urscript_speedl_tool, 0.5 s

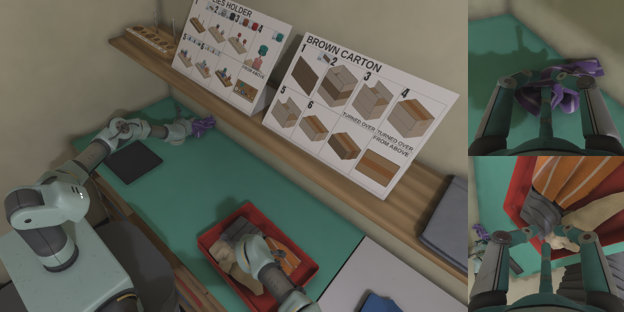R 106 912 477, 6 85 52, -56 46 -69, 29, tips 0 -23 146, 19 12 147, -20 11 146. L -178 986 1183, 8 46 89, 76 -60 24, 20, tips 0 18 147, 16 -9 146, -16 -9 146. Base. Camera 1043, 4 71 70, 100 -6 0

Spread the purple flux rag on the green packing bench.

speedl(in_tool([0.000, 0.000, 0.000, 0.00, 0.00, 0.00]), a=5) # right
rq_move(203) # right
set_thumb([0.000, 0.000, 0.000]) # right
set_index([0.000, 0.000, 0.000]) # right
set_middle([0.000, 0.000, 0.000]) # right
speedl(in_tool([0.000, 0.003, 0.007, 0.00, 0.00, 0.00]), a=5) # left
rq_move(219) # left
set_thumb([0.000, 0.000, 0.000]) # left
set_index([0.000, 0.000, 0.000]) # left
set_middle([0.000, 0.000, 0.000]) # left
set_base([0.000, 0.000, 0.000])
